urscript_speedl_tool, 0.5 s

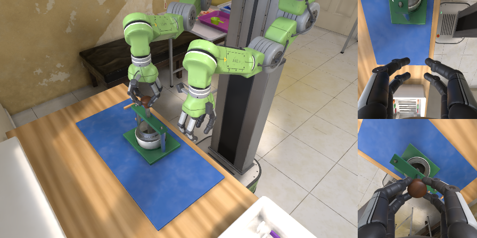R -117 543 690, 0 100 0, -98 0 18, 18, tips 19 -17 145, 18 17 145, -18 18 145, -18 -19 146. L 54 555 550, 0 100 1, 77 0 64, 30, tips 19 23 147, 18 -23 147, -18 -23 147, -18 23 146. Base. Camera 770, 0 68 74, 100 0 0

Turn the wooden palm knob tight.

speedl(in_tool([-0.001, 0.000, 0.001, 0.00, -0.01, 2.22]), a=5) # right
rq_move(248) # right
set_thumb([0.000, 0.000, 0.000]) # right
set_index([0.000, 0.000, 0.000]) # right
set_middle([0.000, 0.000, 0.000]) # right
set_ring([0.000, 0.002, -0.001]) # right
speedl(in_tool([0.000, 0.000, 0.000, 0.00, 0.00, 0.00]), a=5) # left
rq_move(194) # left
set_thumb([0.000, 0.000, 0.000]) # left
set_index([0.000, 0.000, 0.000]) # left
set_middle([0.000, 0.000, 0.000]) # left
set_ring([0.000, 0.000, 0.000]) # left
set_base([0.000, 0.000, 0.000])
